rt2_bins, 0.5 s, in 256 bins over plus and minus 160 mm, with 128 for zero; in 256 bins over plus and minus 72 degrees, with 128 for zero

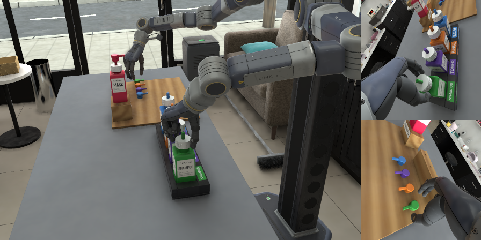R 494 -525 58, 0 0 -100, 73 68 0, 53, tips 15 13 124, 24 81 125, 6 81 125, -10 40 66, -22 39 59. L 484 280 154, -1 1 -100, -53 85 1, 48, tips 15 -15 124, 24 -78 125, 6 -78 126, -10 -41 61, -22 -39 56. Base. Camera 683 1043 627, -22 -86 -46, -96 26 -3

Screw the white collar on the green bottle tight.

0 128 128 128 128 128 128 114 128 128 128 128 128 128 128 128 128 128 128 128 128 128 128 128 128 128 128 128 180 127 128 128 128 128 128 128 128 128 128 128 128 130 129 128 129 128 128 128
